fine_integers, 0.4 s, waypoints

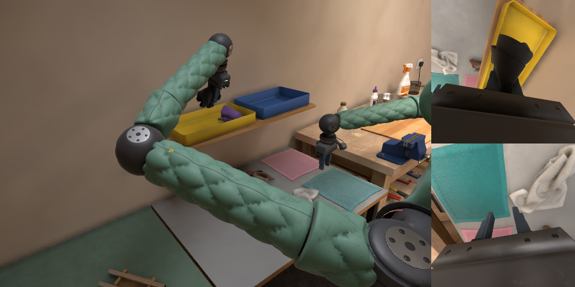R 620 -362 162, 0 0 -100, -9 100 0, 40. L 845 91 541, 34 0 -94, 93 12 34, 17. Camera -49 678 856, 75 -50 -43, -57 -82 -6
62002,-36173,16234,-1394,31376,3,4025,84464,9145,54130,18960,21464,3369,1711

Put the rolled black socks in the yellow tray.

61995,-36174,16218,-1392,31373,-6,4077,92509,7855,52972,20069,20168,3875,939
